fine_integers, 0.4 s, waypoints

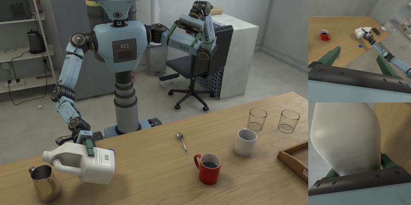R 751 -333 120, 100 -1 -7, -7 -41 -91, 92. L 458 177 424, 48 -74 -48, -74 -63 22, 110. Camera 1426 -319 784, -79 29 -54, 36 93 -2
75103,-33272,11983,-15705,10256,-14708,9249,45764,17721,42379,21314,-8200,10997,11000

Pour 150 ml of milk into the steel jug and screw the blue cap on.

75009,-33216,12560,-15592,10187,-14781,8258,45601,17784,42435,21302,-8207,11012,11000
